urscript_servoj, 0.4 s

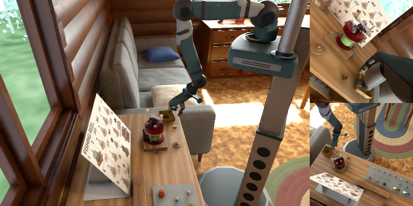R joints -27 81 121 -59 -10, 376 171 88, 6 -9 -99, 82 57 0, 10, tips 16 29 124, 16 64 125, 6 43 73. Torso joints 939. Base. Camera -72 1126 839, 44 -72 -54, -86 -51 -1
servoj([-0.4705, 1.4072, 2.1072, -1.0226, -0.1707])
rq_move(229)
set_thumb([0.016, 0.029, 0.124])
set_index([0.016, 0.064, 0.125])
set_middle([0.006, 0.043, 0.073])
set_torso([0.939])
set_base([0.000, 0.000, 0.0000])

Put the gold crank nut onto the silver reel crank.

servoj([-0.4672, 1.5183, 1.9959, -1.0250, -0.1736])
rq_move(209)
set_thumb([0.015, 0.024, 0.125])
set_index([0.015, 0.070, 0.126])
set_middle([0.006, 0.043, 0.075])
set_base([0.000, 0.000, -0.0005])
